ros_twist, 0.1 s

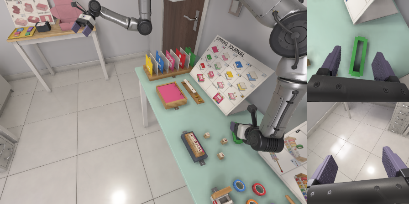R 445 -295 1081, 76 42 -50, 48 -88 -1, 94. L -37 592 864, -46 -60 -65, -79 61 -1, 66. Base. Camera 487 732 1431, -32 -61 -73, -88 47 -1

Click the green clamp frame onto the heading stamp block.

right_twist: {linear: {x: 0.000, y: 0.000, z: 0.000}, angular: {x: 0.00, y: 0.00, z: 0.00}}
right_gripper: {position: 0.094}
left_twist: {linear: {x: -0.017, y: 0.002, z: -0.010}, angular: {x: 0.00, y: 0.00, z: 0.00}}
left_gripper: {position: 0.066}
cmd_vel: {linear: {x: 0.000, y: 0.000}, angular: {z: 0.00}}
